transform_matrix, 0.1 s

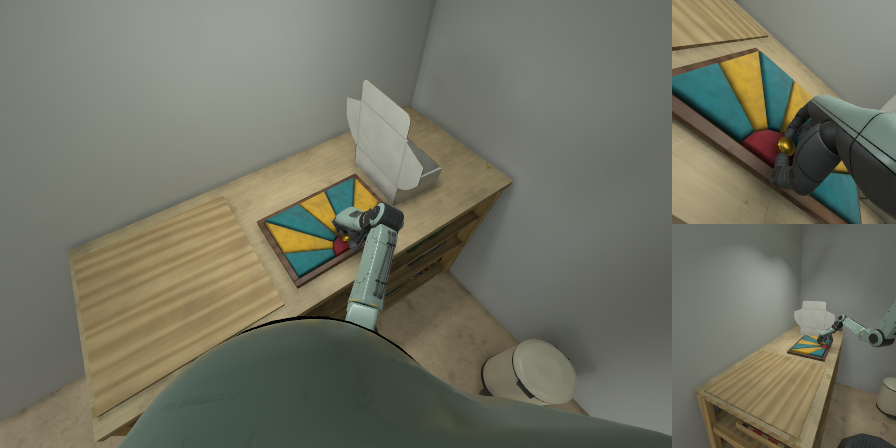R 599 -196 36, 0 1 -100, 92 39 0, 13, tips 22 34 129, 24 78 131, 8 54 76, -14 52 67. Base. Camera 100 -19 872, 56 -15 -82, -27 -96 0
matrix: -0.389 0.921 -0.005 0.599 0.921 0.389 0.005 -0.196 0.007 -0.003 -1.000 0.036; gripper: 0.013; thumb: 0.022 0.034 0.129; index: 0.024 0.078 0.131; middle: 0.008 0.054 0.076; ring: -0.014 0.052 0.067
base: 0.000 0.000 0.000

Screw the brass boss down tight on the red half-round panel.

matrix: -0.102 0.995 0.001 0.598 0.995 0.102 -0.005 -0.196 -0.005 0.001 -1.000 0.036; gripper: 0.000; thumb: 0.023 0.042 0.125; index: 0.026 0.066 0.126; ring: -0.014 0.052 0.068
